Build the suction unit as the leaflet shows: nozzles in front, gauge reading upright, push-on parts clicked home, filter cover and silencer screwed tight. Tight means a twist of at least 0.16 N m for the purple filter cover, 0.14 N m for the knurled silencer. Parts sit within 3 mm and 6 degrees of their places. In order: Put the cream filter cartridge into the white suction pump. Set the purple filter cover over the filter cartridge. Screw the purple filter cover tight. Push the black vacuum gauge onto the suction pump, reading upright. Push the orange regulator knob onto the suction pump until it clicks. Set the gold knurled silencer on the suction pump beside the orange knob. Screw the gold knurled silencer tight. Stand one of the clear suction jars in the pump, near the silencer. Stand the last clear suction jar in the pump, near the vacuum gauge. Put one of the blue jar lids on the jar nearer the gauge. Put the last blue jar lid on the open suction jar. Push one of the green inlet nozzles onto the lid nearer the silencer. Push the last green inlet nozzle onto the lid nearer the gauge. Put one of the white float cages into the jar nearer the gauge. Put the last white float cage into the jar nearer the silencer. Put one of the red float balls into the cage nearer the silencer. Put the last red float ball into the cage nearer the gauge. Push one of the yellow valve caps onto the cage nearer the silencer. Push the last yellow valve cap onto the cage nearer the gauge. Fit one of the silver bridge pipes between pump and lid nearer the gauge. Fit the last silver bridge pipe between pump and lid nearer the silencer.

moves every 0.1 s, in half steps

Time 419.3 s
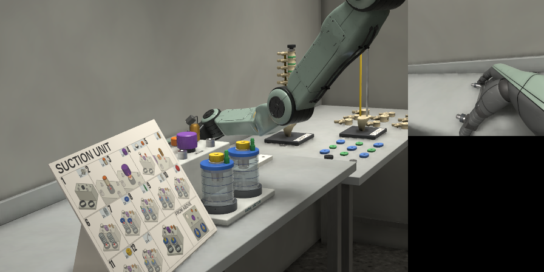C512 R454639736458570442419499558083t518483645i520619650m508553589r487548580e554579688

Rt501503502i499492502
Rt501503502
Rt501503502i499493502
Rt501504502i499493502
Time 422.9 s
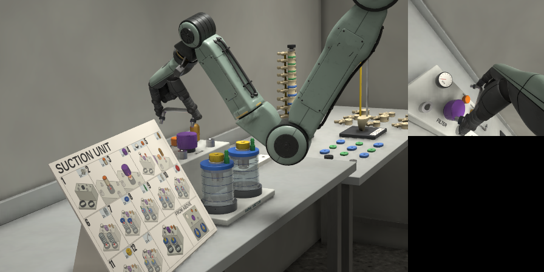C512 R480580687521591536416499554075t521489648i519612652m508554576r487552567e547593645

R541508410530498477500
R540514411530498477500
R538524412530498477500
R536536416529498478500t499518503
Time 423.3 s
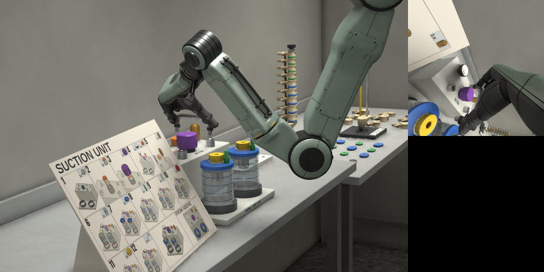C512 R489584669533576555415499553075t521489648i519612652m508554576r487552567e556598630

R526542438526498481500
R514544464520498483500
R505534485512498490500
hold
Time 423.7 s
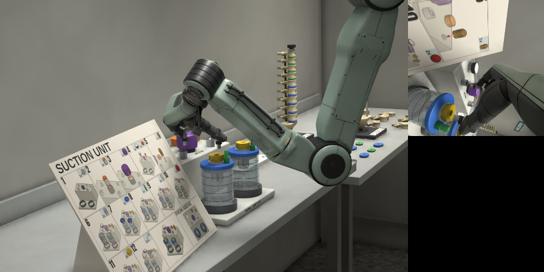C512 R493591662539565565414500551075t521489648i519612652m508554576r487552567e565601626

R500502500499500498500
R500500500
hold
R496502498502498499500
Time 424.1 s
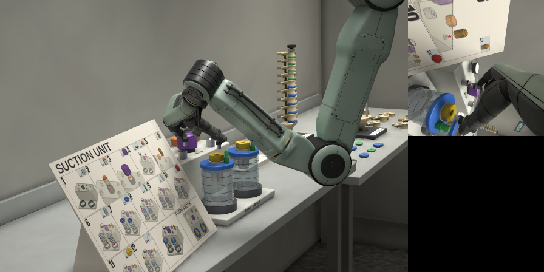C512 R493591662539565565414500552075t521489648i519612652m508554576r487552567e565601626

R492506497504496499500t499518504i501491501
R490508495504496499500
R492506497504498499500
R494506500503498500500
